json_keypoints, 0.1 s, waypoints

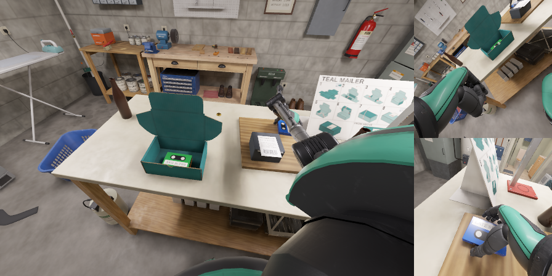R 431 -738 939, 29 -31 -91, -71 -71 2, 86, tips 15 -4 124, 21 98 126, 4 97 125, -12 99 121, -27 95 107. L 330 269 1120, 6 -7 -100, -64 76 -9, 0, tips 21 -44 80, 17 -48 125, 6 -43 74, -10 -40 66, -23 -38 59. Base. Head -30 42. Camera 81 -41 1439, 63 -37 -68, -50 -87 1
{"right": {"points": [396.2, -700.8, 1047.6, 468.2, -700.1, 937.9, 393.0, -775.2, 939.5], "thumb": [15.2, -3.7, 124.4], "index": [21.3, 97.8, 125.5], "middle": [4.1, 97.4, 125.4], "ring": [-11.6, 98.9, 121.2], "little": [-27.3, 94.7, 107.1]}, "left": {"points": [322.6, 277.0, 1239.8, 323.3, 276.3, 1119.4, 336.1, 261.0, 1121.2], "thumb": [21.2, -44.3, 80.1], "index": [17.1, -48.1, 124.6], "middle": [5.9, -43.5, 74.3], "ring": [-10.0, -40.2, 66.1], "little": [-22.5, -38.4, 59.5]}, "base": [0.0, 0.0, 0.000], "head": [-0.525, 0.733]}

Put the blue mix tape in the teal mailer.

{"right": {"points": [395.9, -702.0, 1044.8, 460.8, -707.0, 935.2, 400.6, -768.2, 936.0], "thumb": [15.2, 8.3, 124.3], "index": [21.3, 86.8, 125.5], "middle": [4.1, 85.4, 125.3], "ring": [-12.6, 86.0, 121.2], "little": [-27.3, 82.7, 109.1]}, "left": {"points": [322.6, 276.3, 1240.7, 323.7, 275.3, 1120.3, 336.4, 260.0, 1122.2], "thumb": [21.7, -44.1, 80.5], "index": [17.6, -48.1, 124.3], "middle": [6.0, -43.8, 74.8], "ring": [-9.8, -39.8, 66.9], "little": [-22.5, -38.4, 59.4]}, "base": [0.0, -0.1, -0.001], "head": [-0.511, 0.734]}
